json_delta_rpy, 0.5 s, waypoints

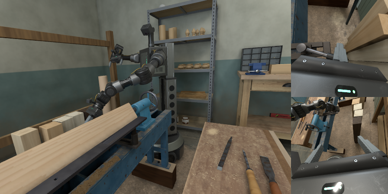R 421 -60 1068, 29 74 -61, 88 -45 -13, 110. L 708 550 719, 63 34 -70, 48 -88 0, 0. Camera 588 1489 1082, -28 -93 -23, -95 30 -6

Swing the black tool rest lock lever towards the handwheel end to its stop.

{"right": {"position": {"x": 0.6, "y": 0.1, "z": -0.4}, "rotation": {"roll": -0.1, "pitch": 0.0, "yaw": 0.1}}, "left": {"position": {"x": -53.4, "y": -5.6, "z": -5.1}, "rotation": {"roll": 0.2, "pitch": 0.6, "yaw": -0.2}}}
